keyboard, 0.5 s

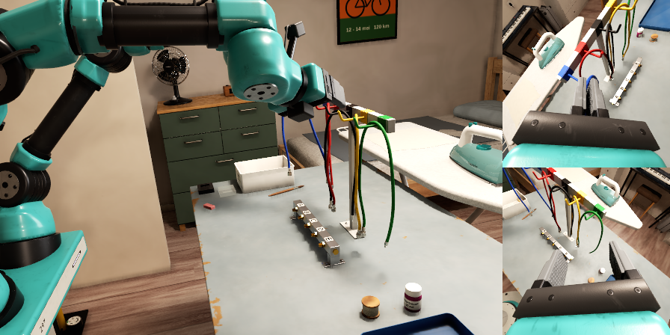R 111 137 720, 57 44 69, 82 -31 -47, 70. L 92 151 1170, 75 49 -45, -66 48 -58, 6. Camera 1370, -3 33 94, 100 9 0

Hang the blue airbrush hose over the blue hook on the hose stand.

L> d1 r2 w6 x6
